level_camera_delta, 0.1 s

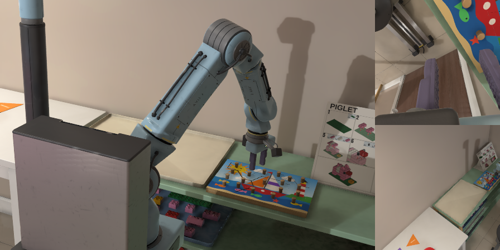R 256 710 1373, 1 100 -1, 69 1 72, 43. Base. Camera 859, 3 39 92, 100 -7 0

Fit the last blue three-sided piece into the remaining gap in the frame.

done
